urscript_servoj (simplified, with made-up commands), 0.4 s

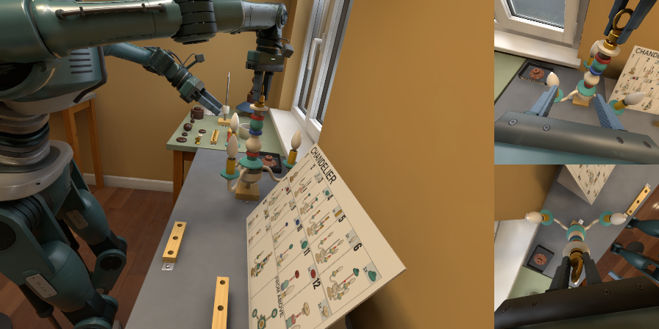R joints 103 -7 -95 38 -77 97 -75, 569 23 340, -1 -1 -100, -87 -50 1, 25. L joints 69 48 -80 137 22 -80 -105, 458 108 276, 81 -20 -56, -24 -97 -1, 69. Torso joints 466. Base. Camera 307 -727 483, 29 86 -42, 96 -26 12
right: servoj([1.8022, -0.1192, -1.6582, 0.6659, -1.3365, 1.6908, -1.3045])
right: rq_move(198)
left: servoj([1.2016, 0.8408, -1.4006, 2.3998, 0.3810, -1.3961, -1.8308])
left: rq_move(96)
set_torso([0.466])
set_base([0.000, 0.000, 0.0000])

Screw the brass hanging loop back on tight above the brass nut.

right: servoj([1.8049, -0.1171, -1.6727, 0.6746, -1.3277, 1.6831, -0.9255])
right: rq_move(254)
left: servoj([1.2017, 0.8410, -1.4004, 2.3990, 0.3817, -1.3951, -1.8312])
set_base([0.000, 0.000, 0.0002])
